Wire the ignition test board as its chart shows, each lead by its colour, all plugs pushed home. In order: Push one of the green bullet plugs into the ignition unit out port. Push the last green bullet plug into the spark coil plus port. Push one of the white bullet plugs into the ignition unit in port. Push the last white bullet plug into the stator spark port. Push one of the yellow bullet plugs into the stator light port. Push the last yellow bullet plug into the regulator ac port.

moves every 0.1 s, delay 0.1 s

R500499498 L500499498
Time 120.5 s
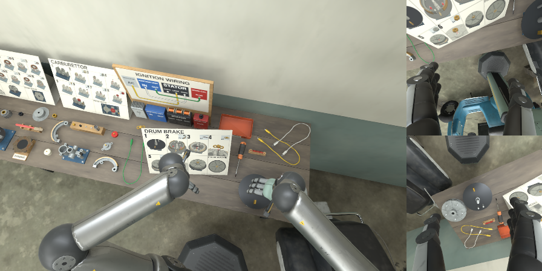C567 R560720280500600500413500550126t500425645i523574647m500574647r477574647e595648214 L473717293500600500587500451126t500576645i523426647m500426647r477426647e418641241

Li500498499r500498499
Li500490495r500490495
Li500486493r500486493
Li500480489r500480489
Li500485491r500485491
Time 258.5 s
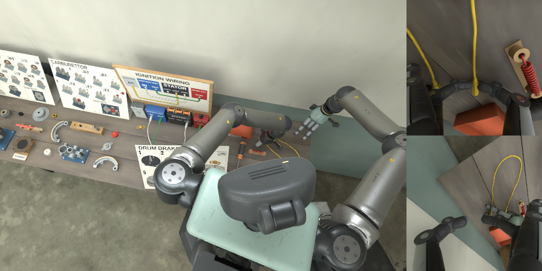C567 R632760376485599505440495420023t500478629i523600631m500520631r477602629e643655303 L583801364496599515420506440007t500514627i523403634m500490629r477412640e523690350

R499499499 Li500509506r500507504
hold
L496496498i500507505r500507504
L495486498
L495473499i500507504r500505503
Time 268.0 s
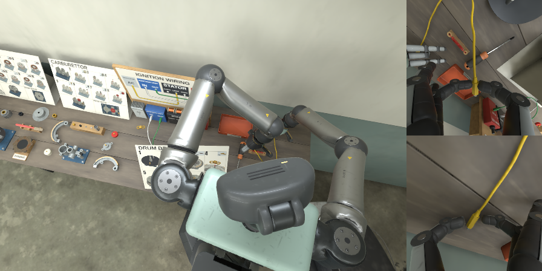C567 R600801380488599510414495449027t500475627i523603629m500520631r477602630e626687313 L556760344496599515417505444007t500515628i523422645m500490631r477422645e502653363

R500497499t500503501i500499501m500497499e498496502
R500495499t500506499i500495504m500493497r500497502 Lt500497498m500508495
R499493499t500508497i500494505m500489495r500494505
R498494498t500502500i500498502m500503501r500497503
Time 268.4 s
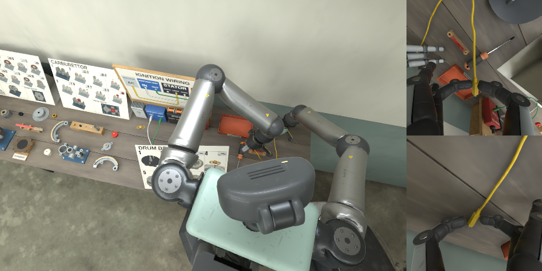C567 R601800380488599510414495449020t500478628i523600631m500515629r477599633e627685313 L556760344496599515417505444007t500515628i523422645m500490631r477422645e502653363

Ri500504497m500506503r500503498
Rt500498502m500507503
Rr500504496
Rr500504496
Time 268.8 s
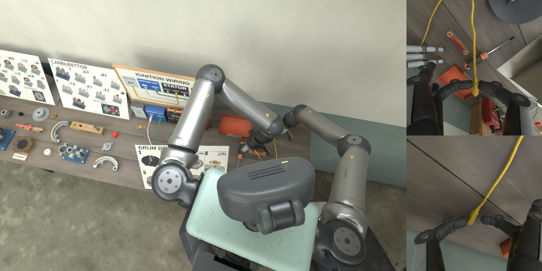C567 R600799379488599510414495449022t500479629i523602630m500519630r477598633e627684313 L556760344496599515417505444007t500515628i523422645m500490630r477422645e502653363

hold
Rr500505495
hold
R500498499500502500500
R500498499500506500500
R499498498500510499500
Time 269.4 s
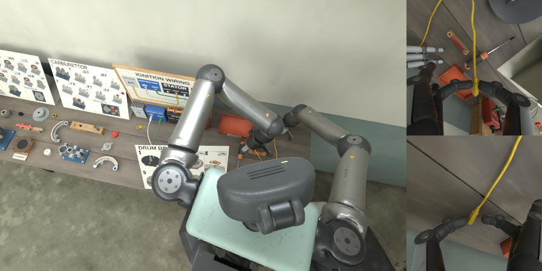C567 R600799380488599510413495451023t500478629i523602630m500519631r477598633e627684313 L556760344496599515417505444007t500515628i523422645m500490630r477422645e502653363

R499498497500514499500
R498498496501516500500
R499498496500516500500
R499500497500515500500
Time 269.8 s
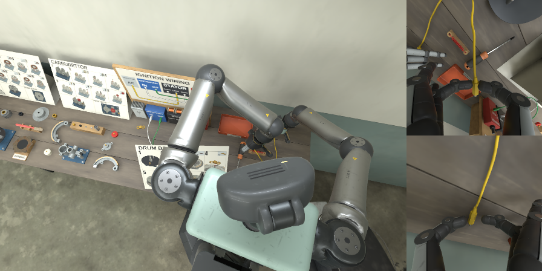C567 R600798379491599513405495471023t500478629i523602630m500519631r477598633e629685312 L556760344496599515417505444007t500515628i523422645m500490630r477422645e502653363

R499504498500513500500
R499508498500509500500
R499509498500504500500
R500506499
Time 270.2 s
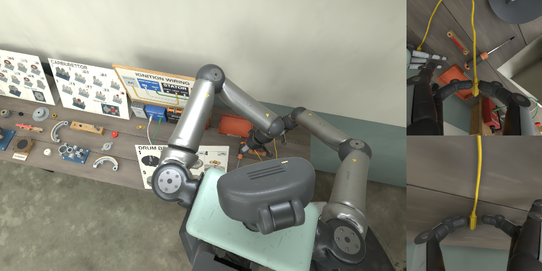C567 R600801378493599514401495487023t500479629i523602630m500519631r477598633e630688311 L556760344496599515417505444007t500515628i523422645m500490630r477422645e502653363

R499503499500500500500
hold
Rt500499502 Lt500496498m500507496
hold
hold
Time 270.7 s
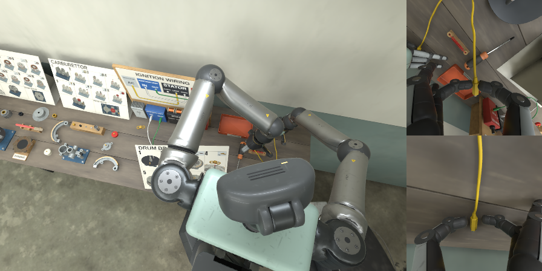C567 R600801378494599514401496487022t500480628i523602630m500519630r477598633e629689311 L556760344496599515417505444007t500515628i523422645m500490630r477422645e502653363

hold
R498503497t500502501m500497500
Rt500504501m500495500
hold
R497502496m500495500
Rm500496500
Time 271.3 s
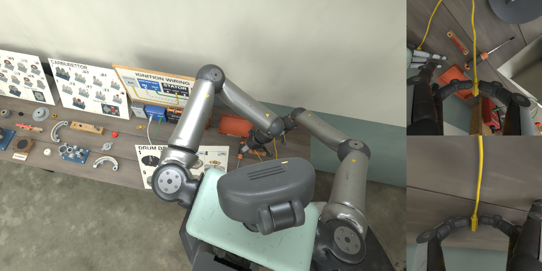C567 R601801378494599514401496487015t500483627i523602630m500515630r477598633e629689311 L556760344496599515417505444007t500515628i523422645m500490630r477422645e502653363

Rt500502501m500496500
R498502498t500503501m500496500
Rm500500501
Rt500501500i500499500m500495498r500504497
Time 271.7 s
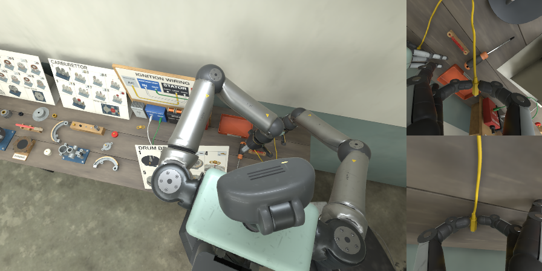C567 R600801378494599514401496487010t500484628i523602630m500512630r477598633e629689310 L556760344496599515417505444007t500515628i523422645m500490630r477422645e502653363

Rt500504498i500497503m500490494r500501499
R498501498t500507496i500494505m500485491r500497502 L500498500
R499490497i500493506r500494505 L501488501500502500500
R502475496t500509496m500486492r500494505 L503476503500504500500e496482498
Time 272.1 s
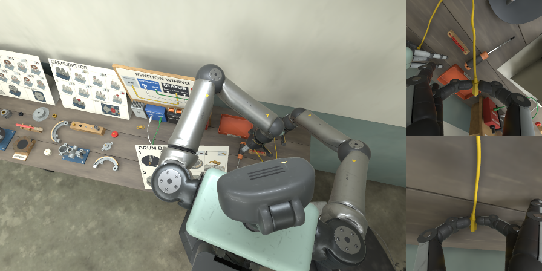C567 R600801378494599514401495487007t500485627i523598633m500509629r477597634e629689310 L556759344496599515417505444007t500515628i523422645m500490630r477422645e502653363

R508458494501501500500i500493505r500493505 L505467505500506500500e497468494
R514447489500502500500 L507460506500508500500e495461492
R519445484500503500500t500509495i500498501m500486492 L508458506500510500500e491466493
R521447481500504500500r500496503 L508459507500511500500e491473493
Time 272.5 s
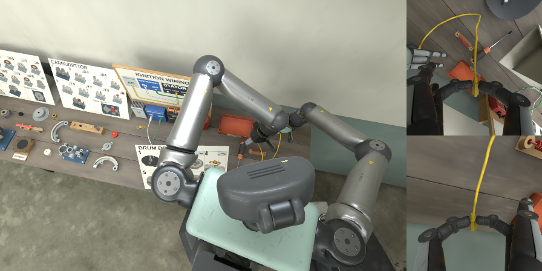C567 R605782375494599515401495489006t500485628i523588641m500509630r477590639e638679307 L558745347497599516412505453007t500515628i523422645m500490630r477422645e500640361

R524449479499505500500i500502499r500495503 L508459508499513500500e490475493
R525449478499505500500r500497502 L510459508499515500500e492469488
R523449476499505500500r500500499e522471473 L511459508500516499500t500495498r500500499e494465484
R520450476499505500500r500499500e518472474 L511460506500518499500t500494497m500509495e495471485
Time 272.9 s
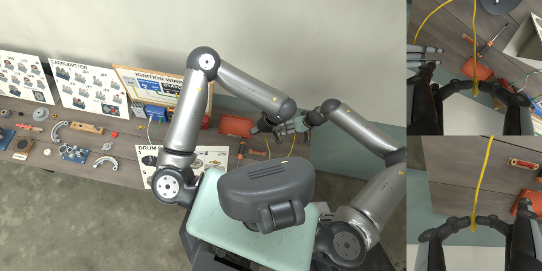C567 R615760365495599515400495497006t500485628i523587641m500509630r477586642e651666295 L563727351501599515404505473007t500515628i523422645m500490630r477422645e496627357

R519448476499506500500e516472473 L512460506500520500500t500495498m500507496
R517447475499506500500r500495503e512466473 L513460507500522500500t500495497m500509495
R514446476499506500500e507458474 L513460507500523499500t500494497m500510494
R511446476499507500500e503454473 L513460507500524499500t500493496m500512493
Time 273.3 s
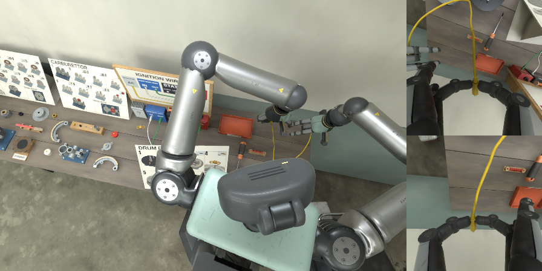C567 R624738355496599516400495505006t500485628i523588641m500509630r477583643e659653282 L569710354505599514400505503007t500515628i523422645m500490630r477422645e494616350

R509445475499507500500e501459472 L512461507500524499500t500492495m500513492
R510445475499507500500e498462471 L512463506501523499500t500491495m500514491r500500501
R510446475499507500500e495462470 L510470504501518500500
R510447475499507500500e492463470 L507479503500513500500t500490495m500515491
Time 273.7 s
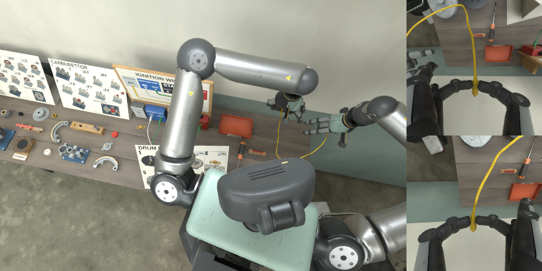C567 R628717346497599516401495515006t500485628i523588641m500509630r477581644e660634268 L575696357510599512406505534006t500514628i523422645m500491630r477422645e492608345

R509449477499506499500e492469473 L503489502500507500500t500492496m500513493r500501500
R507456481499505499500e491473477 L499497500t500493496m500512494
R505467486499504500500e492480484 Lt500496498i500501500m500507497r500501500
R503477491499503500500
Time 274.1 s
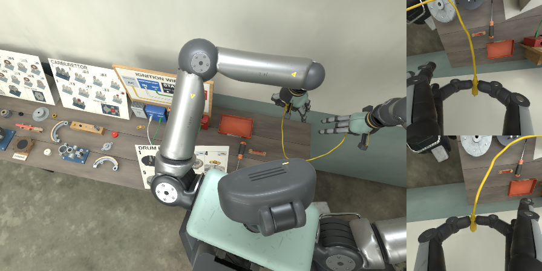C567 R633694335499599516403495524006t500485628i523588641m500509630r477581645e657621255 L577690358511599511411505545006t500514628i523422645m500490631r477423645e493605342

R501488495
Li500499500
hold
hold
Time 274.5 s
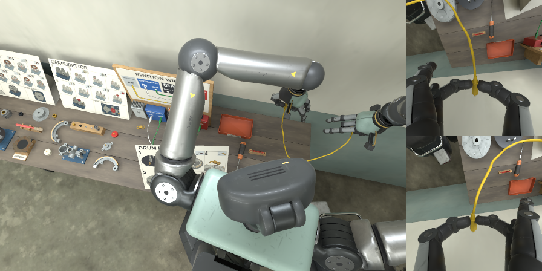C567 R634690333499599515404495526006t500485628i523588641m500509630r477581645e656618252 L577690358511599511411505545007t500514628i523423645m500490631r477423645e493605342

hold
hold
hold
R497499500
L498499500
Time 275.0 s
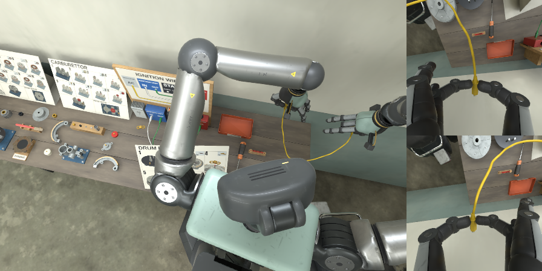C567 R634690333499599515404495526006t500485628i523588641m500509630r477581645e656618252 L577690358511599511411505545007t500514628i523422645m500490631r477423645e493605342

hold
hold
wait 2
L498499499 B499503500
B498510502
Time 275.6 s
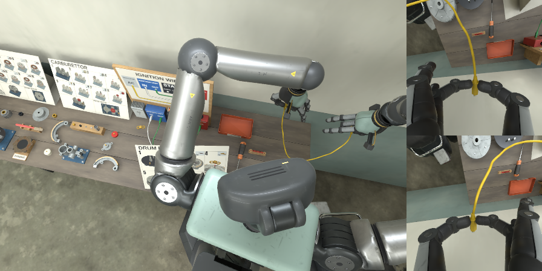C567 R633690333499599515404495526006t500485628i523588641m500509630r477581645e656618252 L577690358511599511411505545007t500514628i523422645m500490631r477423645e493605342

B496518503
B494526505
R493497500 B491534506
B490541507
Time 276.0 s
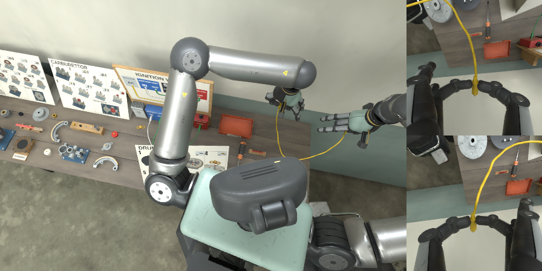C567 R626691335499599515403495525006t500485628i523588641m500509630r477581645e649618254 L570690359510599511410504544007t500514628i523422645m500490631r477423645e484605343

B489547508
B487552510
L499500499 B486557511
B485562511
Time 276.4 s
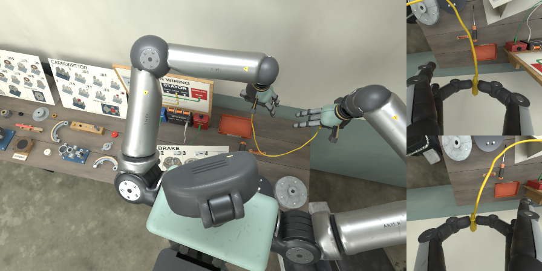C567 R602690340499599515403495523006t500485628i523588641m500509630r477581645e628618260 L545690363510599512409505542007t500514628i523422645m500490631r477423645e462605345

B484565512
L495499499500500499500 B483566512
B483567512
B483567512
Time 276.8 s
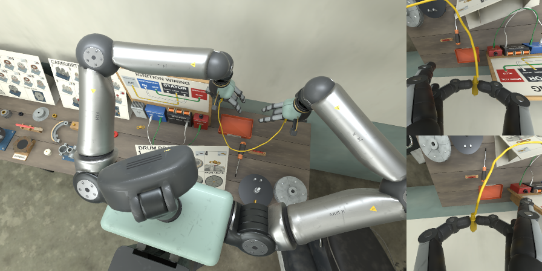C567 R570690347498599515402495519006t500485628i523588641m500509630r477581645e598618267 L512690367510599512408505539007t500514628i523422645m500490631r477423645e429605346

B483568513
B484565512
L499499500 B485563512
B486559511
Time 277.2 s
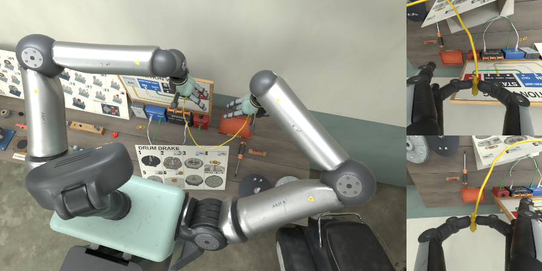C567 R536690352497599515401495516006t500485628i523588641m500509630r477581645e568618273 L478690370510599512407505535007t500514628i523422645m500490631r477423645e396605346

B487556510
Rt500510495m500486493r500500499 B488550509
B489542508
B491536507
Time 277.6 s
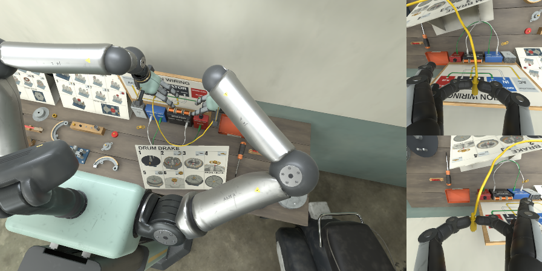C567 R507690355497599515401495513006t500486628i523588641m500509630r477580645e542618278 L448690372510599512405505532007t500514628i523422645m500490631r477423645e368606345

Rt500509494r500498501 B493528505
Lt500496498m500508495 B495521504
Rt500507496m500489494r500497501 B497514502
Rt500504498m500494497r500498501
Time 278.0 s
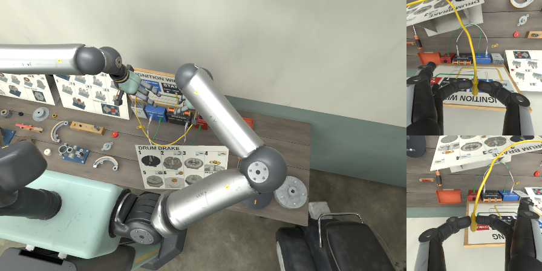C567 R492690357497599515401495511006t500486628i523588641m500510631r477579645e528618280 L433690372510599513405505531007t500514628i523422645m500490631r477423645e353606344

hold
hold
hold
hold
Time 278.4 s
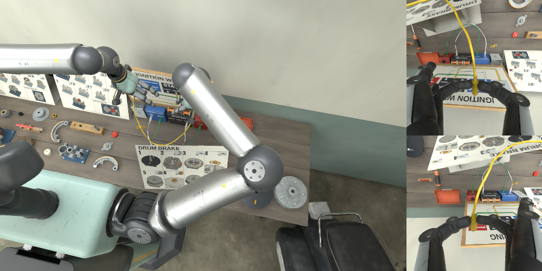C567 R491690357497599515401495511007t500486628i523588641m500511631r477577645e526618280 L432690372509599513405505530007t500515628i523422645m500490631r477423645e351606344

hold
hold
hold
hold
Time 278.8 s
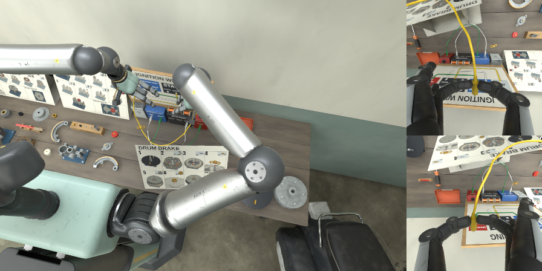C567 R491690357497599515401495511007t500486628i523588641m500510631r477577646e526618280 L432690372509599513405505530007t500515628i523422645m500490631r477423645e351605344

hold
hold
hold
R504500511501499500500 L502502510501500499500
